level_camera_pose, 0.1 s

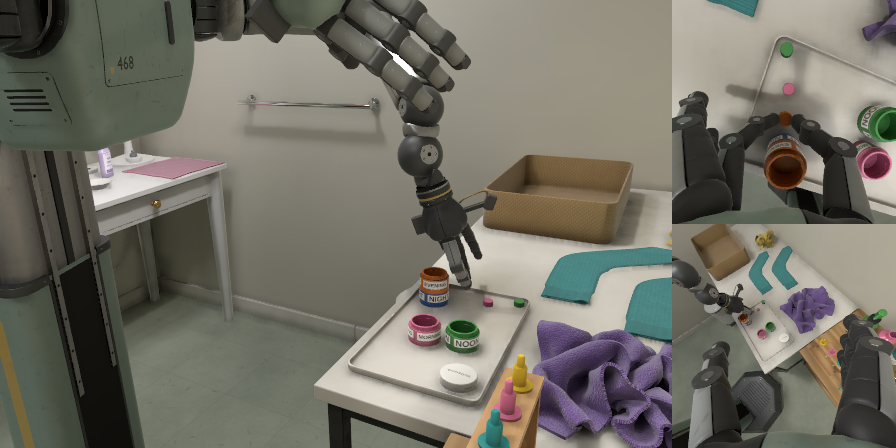R 47 29 535, 62 66 42, 48 10 -87, 126, tips 0 -75 145, 23 74 147, 0 74 147, -23 74 147. L 215 417 901, 34 93 -10, -24 -1 -97, 12, tips 0 17 145, 23 -87 140, 0 -13 147, -23 -87 141. Camera 473, -1 33 95, 100 4 0
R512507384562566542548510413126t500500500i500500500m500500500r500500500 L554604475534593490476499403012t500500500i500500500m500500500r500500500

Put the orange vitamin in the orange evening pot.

L548597476534594490476499403000t500497499i500498499m500506498r500497498
